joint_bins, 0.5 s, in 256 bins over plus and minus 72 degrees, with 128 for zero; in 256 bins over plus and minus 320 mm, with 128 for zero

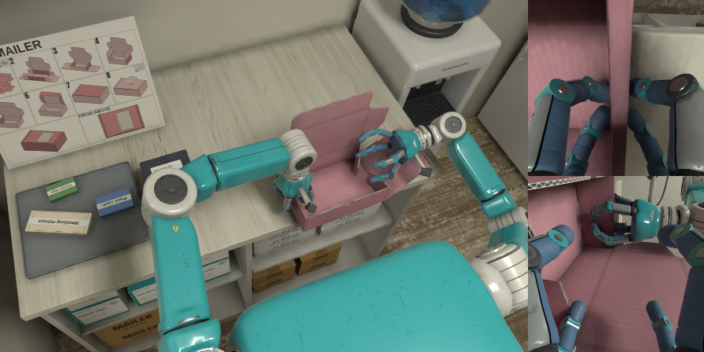R joints 20 46 -2 100 125 -80 -22, 418 -238 969, 0 99 -16, 69 12 72, 93, tips 0 -53 123, 53 0 123, 0 53 123, -53 0 123. L joints 99 19 -85 85 98 -75 41, 419 -47 893, 1 -6 -100, -73 68 -5, 23, tips 0 21 120, 15 0 119, 0 -15 119, -20 0 119. Torso joints 393. Base. Camera -70 240 1901, 48 -20 -85, -35 -94 2

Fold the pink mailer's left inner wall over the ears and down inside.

128 128 128 128 128 128 128 202 128 128 128 128 128 128 128 128 128 128 128 128 128 128 128 128 128 128 128 0 128 125 127 124 128 127 128 132 127 133 128 126 128 128 128 128
